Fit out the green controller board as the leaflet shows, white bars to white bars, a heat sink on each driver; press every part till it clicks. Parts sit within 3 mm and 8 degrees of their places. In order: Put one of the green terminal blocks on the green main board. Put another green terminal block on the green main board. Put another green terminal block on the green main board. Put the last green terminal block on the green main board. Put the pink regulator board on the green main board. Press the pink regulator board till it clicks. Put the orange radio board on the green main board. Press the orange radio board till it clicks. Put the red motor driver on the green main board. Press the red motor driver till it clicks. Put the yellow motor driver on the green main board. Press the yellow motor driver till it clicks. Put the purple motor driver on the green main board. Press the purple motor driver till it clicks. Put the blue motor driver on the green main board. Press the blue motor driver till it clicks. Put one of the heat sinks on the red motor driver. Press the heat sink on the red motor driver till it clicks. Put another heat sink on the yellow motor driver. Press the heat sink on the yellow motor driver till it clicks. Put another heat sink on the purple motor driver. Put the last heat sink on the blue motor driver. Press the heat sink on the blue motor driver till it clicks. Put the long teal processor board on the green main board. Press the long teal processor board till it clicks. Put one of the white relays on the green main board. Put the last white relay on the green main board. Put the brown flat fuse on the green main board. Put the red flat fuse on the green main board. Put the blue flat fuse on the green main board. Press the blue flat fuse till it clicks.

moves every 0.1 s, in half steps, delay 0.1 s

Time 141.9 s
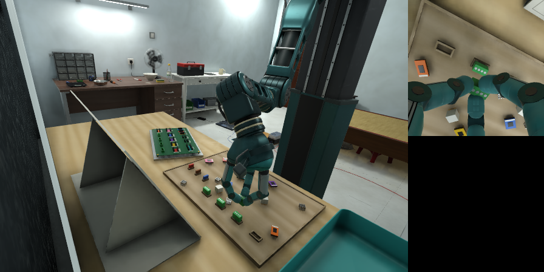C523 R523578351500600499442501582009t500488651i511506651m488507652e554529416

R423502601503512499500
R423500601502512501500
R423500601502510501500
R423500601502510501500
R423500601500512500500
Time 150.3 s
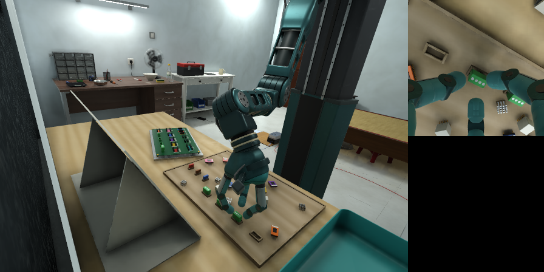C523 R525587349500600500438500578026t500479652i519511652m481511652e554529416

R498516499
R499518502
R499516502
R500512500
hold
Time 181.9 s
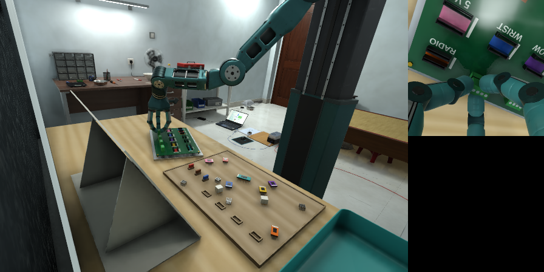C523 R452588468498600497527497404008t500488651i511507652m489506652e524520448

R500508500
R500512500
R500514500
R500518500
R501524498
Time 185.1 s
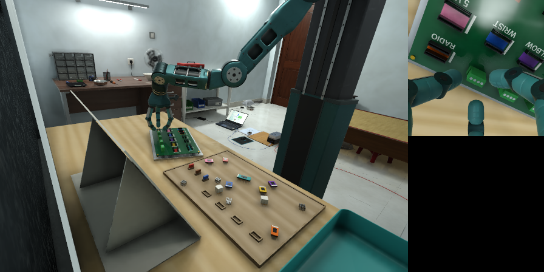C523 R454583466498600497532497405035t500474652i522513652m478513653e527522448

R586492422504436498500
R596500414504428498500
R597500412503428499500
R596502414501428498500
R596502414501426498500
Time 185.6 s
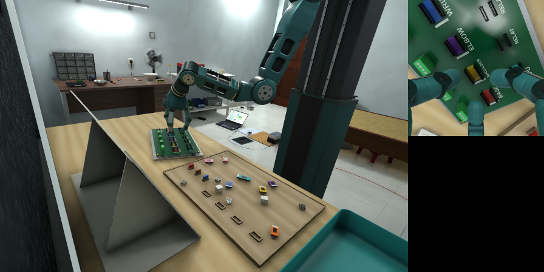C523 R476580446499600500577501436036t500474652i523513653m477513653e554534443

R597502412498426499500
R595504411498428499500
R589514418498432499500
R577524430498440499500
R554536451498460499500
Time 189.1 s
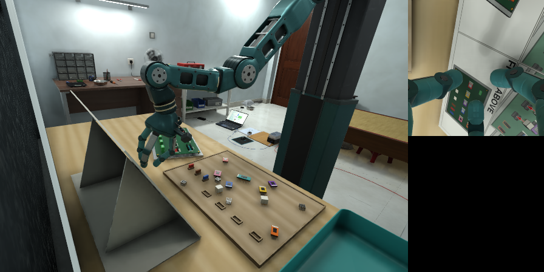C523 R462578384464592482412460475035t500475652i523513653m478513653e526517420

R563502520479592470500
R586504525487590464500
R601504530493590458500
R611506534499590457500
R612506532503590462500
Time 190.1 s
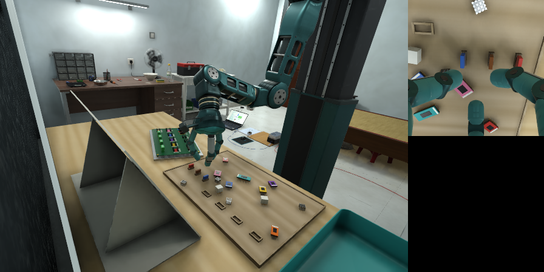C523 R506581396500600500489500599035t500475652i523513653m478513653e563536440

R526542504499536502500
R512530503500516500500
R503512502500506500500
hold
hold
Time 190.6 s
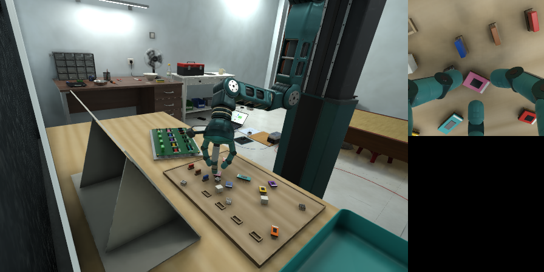C523 R513588397500600500521500598035t500475652i523513653m478513653e575537445

Rt500502500i493496500m490506500
hold
hold
hold
hold
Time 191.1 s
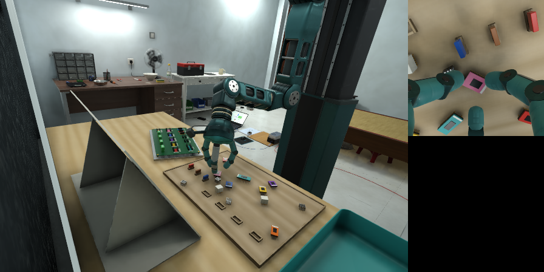C523 R513588397500600500521500598036t500476652i517510653m469518653e575537445

hold
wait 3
R500510500
R500520500
R501524498
R501522498
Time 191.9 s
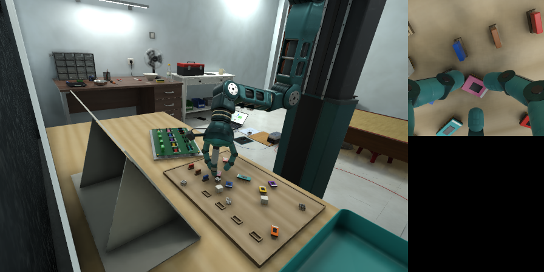C523 R513590397500600500521500598036t500477652i516509652m468519653e575537445

R500516500
R500510500
R500504500
R500502500
hold
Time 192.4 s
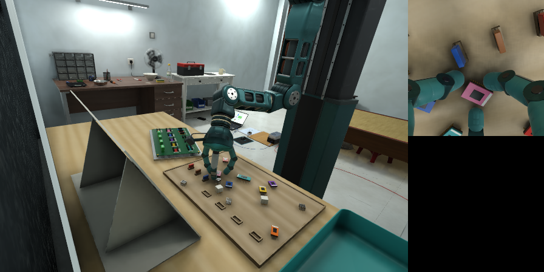C523 R513594397500600500521500598036t500477652i516509652m468519653e575537445

hold
Rt500507500i493496500m508495500
hold
Rt500506500
hold
Rt500502500i497498499m504498499
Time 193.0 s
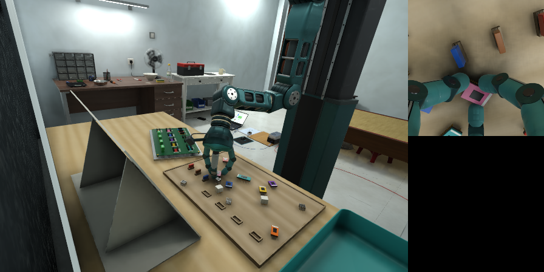C523 R513594397500600500521500598023t500483653i511506653m474515653e575537445

Rt500503500i495497498m506497498
Ri494496497m508496497
Rt500504499i493496497m509495497
Rt500504497i492495496m509495496
Ri491495496m510494496
hold
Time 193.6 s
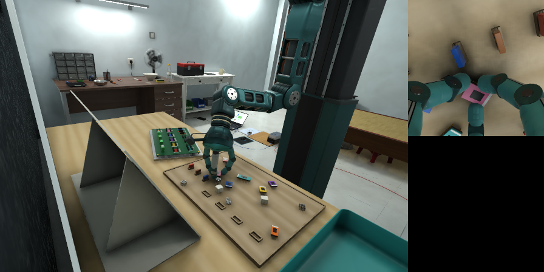C523 R513594397500600500521500598020t500484653i510506653m476514653e575537445

hold
R500494500
R500486500
R500474500
R500466500
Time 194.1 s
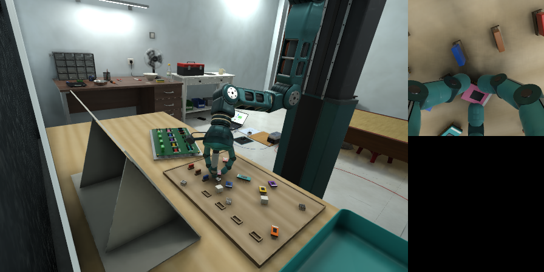C523 R513592397500600500521500598020t500484652i510506653m476514652e575537445

R500476500
hold
hold
R487480499500488500500
R468462499500472500500
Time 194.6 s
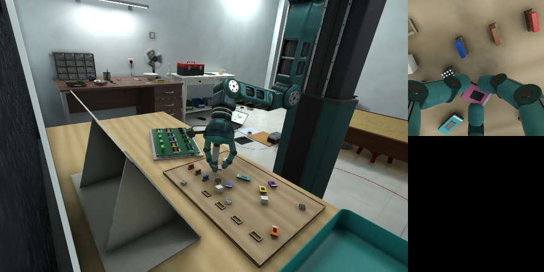C523 R513588397500600500521500598020t500484652i510506653m476514652e575537445

R441462501500450500500
R418474508501428498500
R401486516500414500500
R391494519500408504500
R386496521499414516500
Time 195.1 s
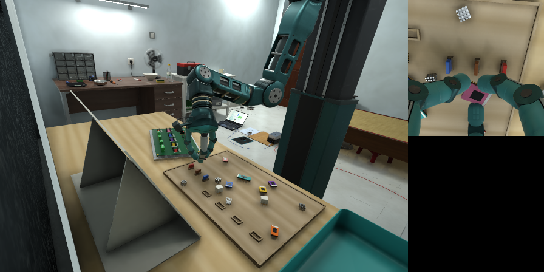C523 R496580398499600500470500595020t500484652i510506654m476514652e552534437

R380494519498424529500
R377494523502428534500
R379494531508426536500
R392496546514418530500
R408498561521412523500
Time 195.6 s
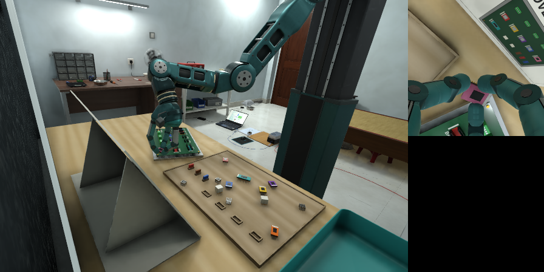C523 R464579405477597495416483552020t500484652i510506654m476514652e526520433

R434500576528410512500
R461500589531410503500
R488500599530410493500
R507502606528410485500
R527504611525410478500
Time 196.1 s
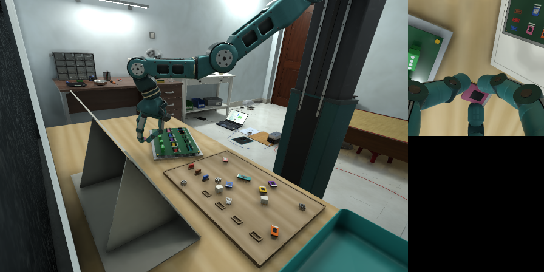C523 R448579425475597494408474470020t500484652i510506654m476514652e511507434

R541504613521412473500
R546506616516412475500
R539506619510412480500
R529504624506412490500
R518504627505410496500
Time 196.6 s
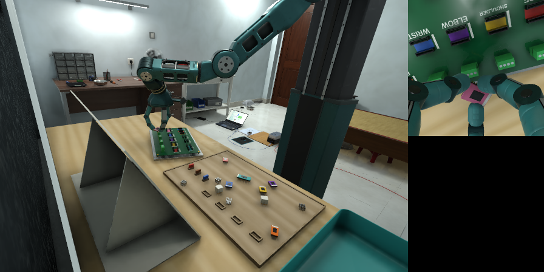C523 R458580456498600498457498410020t500484652i510506654m476514652e517514443

R516508621504416500500
R516516607503430502500
R513530570501454503500
R506540532501478503500
R502530508501492503500
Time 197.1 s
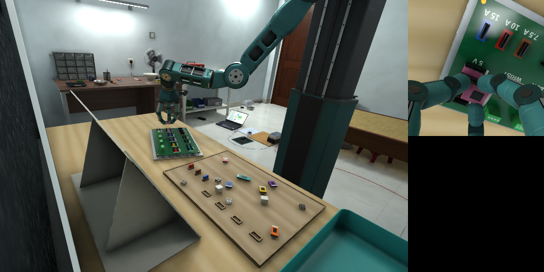C523 R462583484502600500522499402020t500484652i510506654m476514652e529523454

hold
R501502498
R501500498501500503500
hold
hold
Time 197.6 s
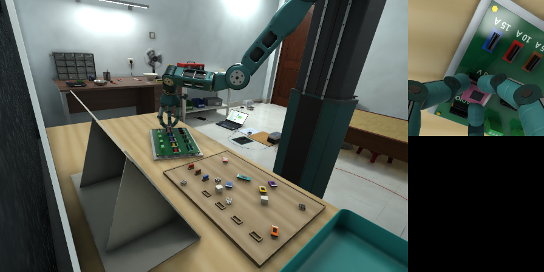C523 R462587485500600500525500403020t500484652i510506654m476514652e531524454

R496504500498500492500
R494508501493500484500
R494506501
R499508502498500496500
R500508500
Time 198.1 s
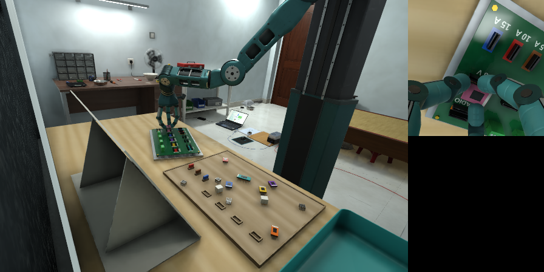C523 R462588485507600497525496403020t500484652i510506654m476514652e526521456

R501506498
Rt500500501i499499499m500500501
Ri498499497
Rt500500501i497498496
R500502500t500500501i495497495
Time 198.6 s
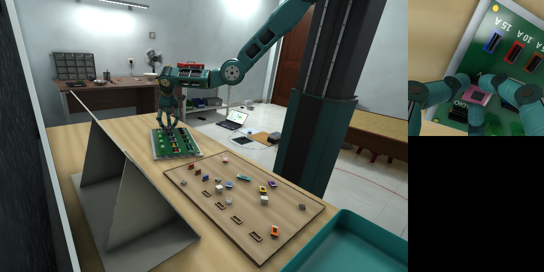C523 R462589485507600497525496403021t500484653i511506653m475514653e526520456

Rt500490501i504502498m492504500
Rt500486499i508505499m489506499
Ri510506501m490506499
Rt500499499i507504502m496502499
Rt500504500i502501502m501499500
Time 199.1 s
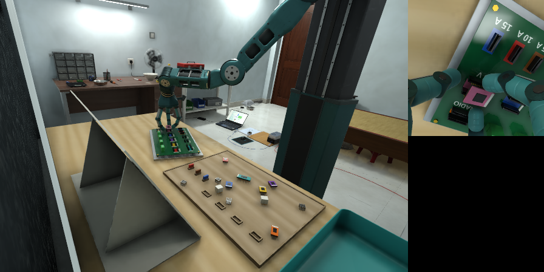C523 R462589485507600497525495403041t500471653i516509650m466520653e526521456

Rt500505500i499499501m503498500
Rt500503500
R500500500
hold
hold
R500484500t500505500i496498500m504497500
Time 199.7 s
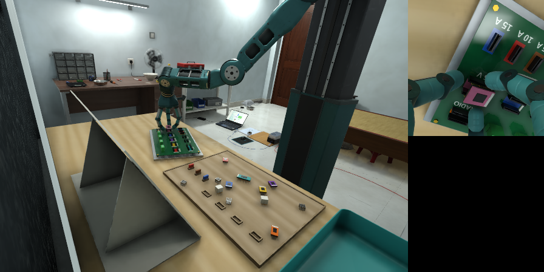C523 R462589485507600497525496403037t500476653i518510652m468519653e526520456

R498468499
R494472494500508500500t500506500i496498500m504497500
R492484490502516501500t500505500i496498500m504497500
R494492491502518501500t500505500i496498500m504497500
R498496496502518501500t500505500i496498500m504497500
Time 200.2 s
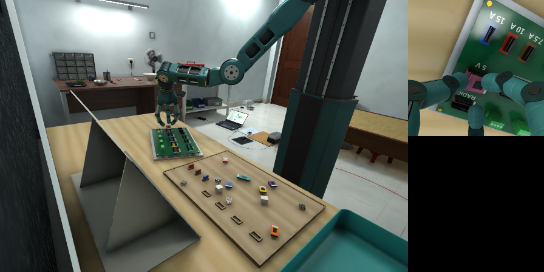C523 R461584484506600497520496402026t500483653i513508652m473516653e525520455

R500498500502518504500t500505500i497498500m504497500
R500498500502520504500t500504500m504497500
R500500500502520501500m504497500
R500500500502518501500m505497500
R500500500501518503500m505497500
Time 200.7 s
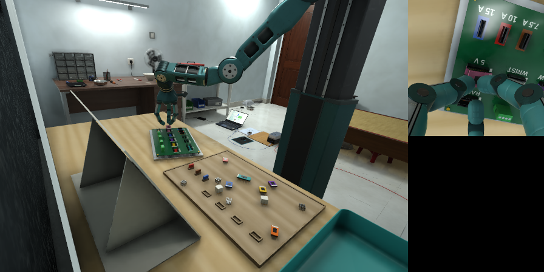C523 R460584484504600498502498400013t500490653i509505652m479512653e523519455

R500500500502518504500m505497500
R500500500503518502500m505497500
R501500498502520501500m505497500
R501500498501520503500m505497500
R500500500501518503500m505497500
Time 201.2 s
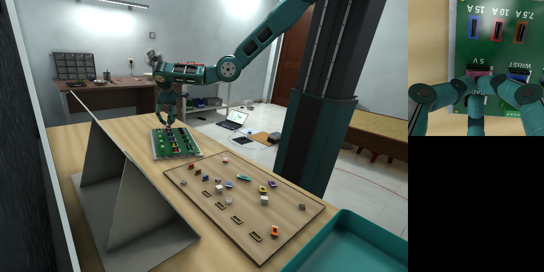C523 R460584484501600500485500401007t500490653i509505652m487508653e521517455

R500504500
R500504500
R500508500
R500510500
R500512500
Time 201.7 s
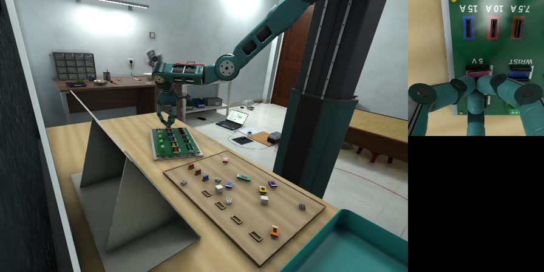C523 R460585484500600500477500403003t500490653i509505652m491505653e520516455

R500510500
R500508500
R501508498
R501510498
R501514498
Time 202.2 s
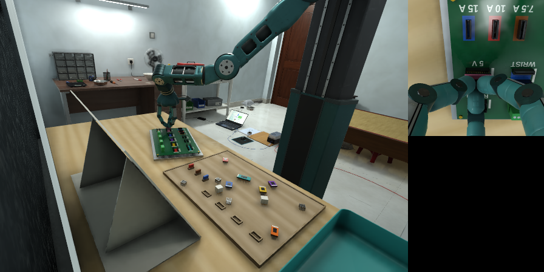C523 R460587484500600500477500403003t500490653i509505652m492505653e520516455

R501522498
R501528498i499500501
Rt500500499i500500501
Rm499501500
R501512498
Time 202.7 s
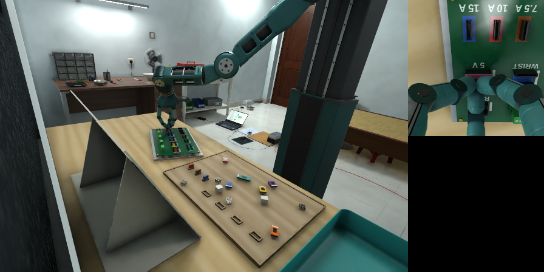C523 R460588484499600500477500403002t500491652i508505652m492504652e519515455

R501502498t500500501m498501501
R501490498t500501500i498499499m502499499
R501480498t500504498i494496497m507496497
R501470498t500499500i501500500m500500501
R503468499t500499501m499501501
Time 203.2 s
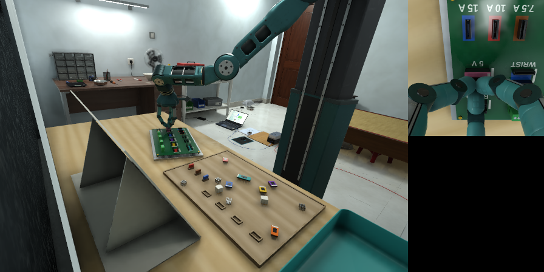C523 R460586484500600500477500403000t500491652i507504652m493504652e520516455

R502480501
hold
hold
hold
R506492475500504500500t500497500i502501500m497502500
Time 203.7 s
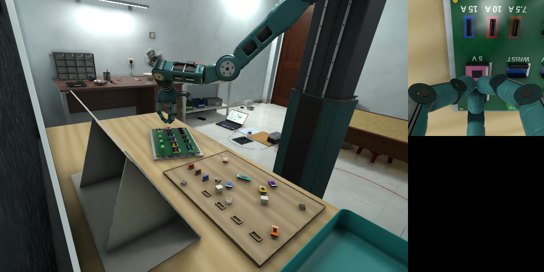C523 R460582484500600500477500403003t500490653i508505652m492505653e521517455

R516484448500508500500t500492500i507504500m493504500
R524488416502510501500t500487500i512507500m488507500
R529494393501512503500t500488500i511507501m489506500
R522498377497516508500
R508498370495518516500i504502500m496502500
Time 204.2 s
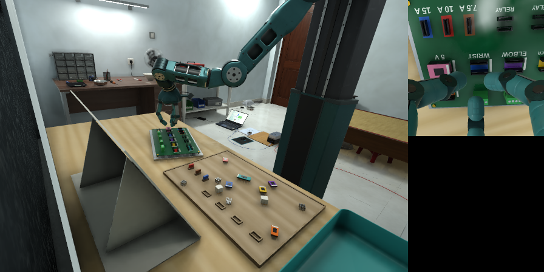C523 R465580468499600500471500404026t500478653i518511652m482511652e526522447

R490498369492516524500
R478498369489514529500
R477496370485514531500
R484498367482514529500
R494498366479514522500
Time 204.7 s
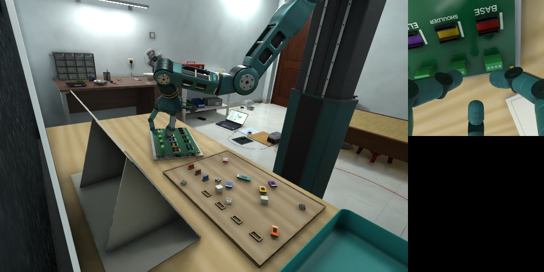C523 R462579433477597495459486410034t500475653i522513652m478513652e532525435

R501498366478514517500
R511498368476512511500
R520498369475512506500
R529498370476512501500
R537498372477512500500
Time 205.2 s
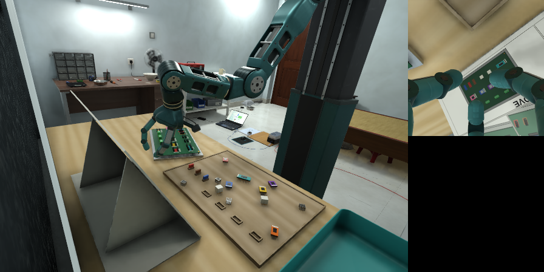C523 R463578397462591481451463421034t500475653i522513652m478513652e535524425

R547498376479512496500
R556500380480512490500
R565500385482514487500
R572500389485516483500
R583500396489516479500
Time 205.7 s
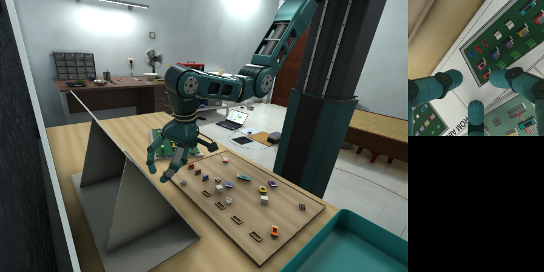C523 R477578365463588470440453435034t500475653i522513652m478513652e538521413

R591500403493516477500
R599502413497520475500
R607502423501522472500
R616500435505526470500
R621502450509530470500
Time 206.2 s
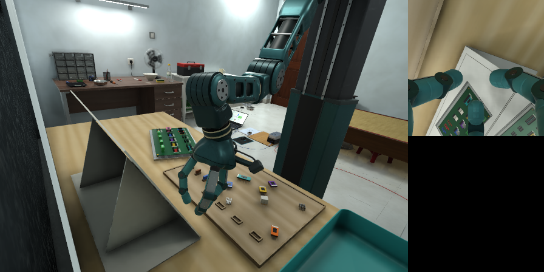C523 R502579340477593472421465450034t500475653i522513652m478513652e541516400

R626502468514532471500
R627504485517534473500
R616514514521534478500
R595528536523530482500
R563538539517520487500
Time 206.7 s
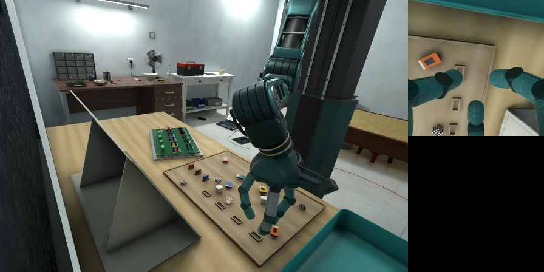C523 R536580334494599490404491474034t500475653i522513652m478513652e551516395

R530540528511510493500
R509528515
R502510504501502498500
hold
hold
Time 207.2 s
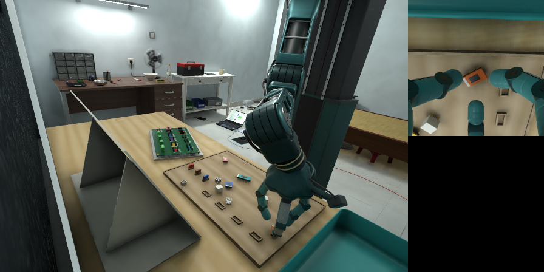C523 R545588340500600500401500483034t500475653i522513652m478513652e554519397

hold
hold
R497500501
hold
R498498499
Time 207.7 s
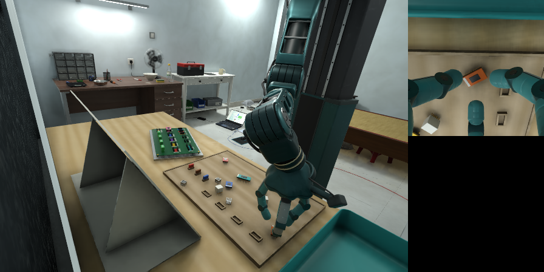C523 R545588340500600500401500483034t500475653i522513652m478513652e554519397

hold
hold
hold
R502512501
R502522501
R502524501
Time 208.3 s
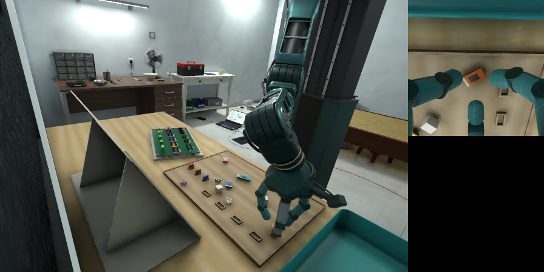C523 R545588340500600500401500483034t500475653i522513652m478513652e554519397

R500520500
R500516500
R499510502
R500506500
R500502500
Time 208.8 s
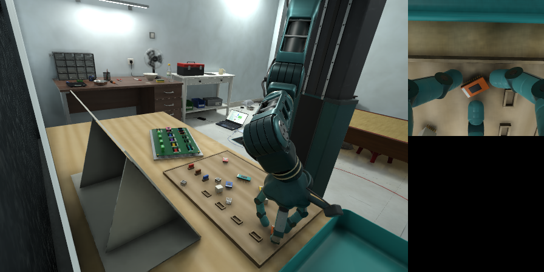C523 R545593341500600500401500483034t500475653i522513652m478513652e553518396

hold
hold
Rt500509500i495497500m508495500
hold
hold
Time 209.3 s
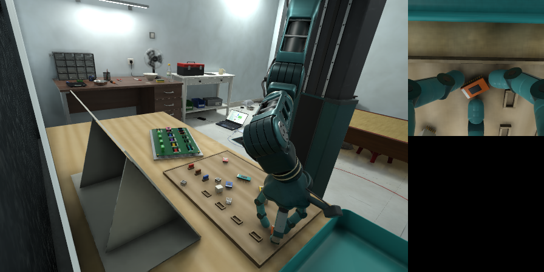C523 R545594340500600500401500483027t500479653i520512652m481511653e553518396

hold
Rt500503499m503498499
Rt500504499i498499500m505497499
Rt500505498i497498500m506496499
Rt500505498i496498500m507496498
Rt500506498m508496497
Rt500506497i496497498m508495495
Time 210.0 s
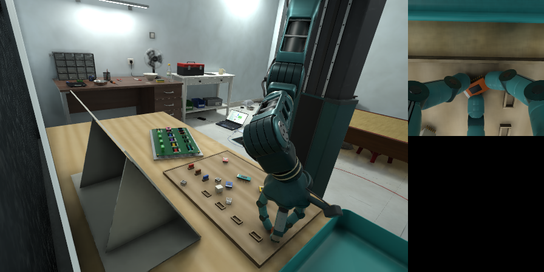C523 R545594340500600500401500483019t500484653i517510653m486508654e553518396

hold
hold
hold
hold
R500492500
R500484500
